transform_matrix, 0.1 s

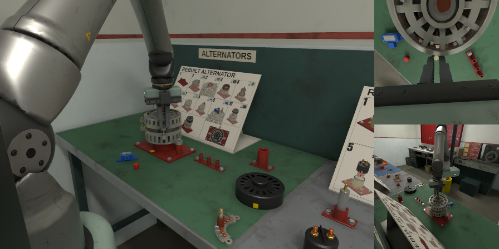R 532 -294 127, 0 0 -100, -2 -100 0, 9. Base. Camera -272 -118 404, 90 -29 -32, -31 -95 -1
matrix: 1.000 -0.022 0.002 0.532 -0.022 -1.000 0.000 -0.294 0.002 0.000 -1.000 0.127; gripper: 0.009
base: 0.000 0.000 0.000

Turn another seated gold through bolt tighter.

matrix: 0.876 -0.482 -0.001 0.534 -0.482 -0.876 0.003 -0.290 -0.002 -0.002 -1.000 0.127; gripper: 0.006
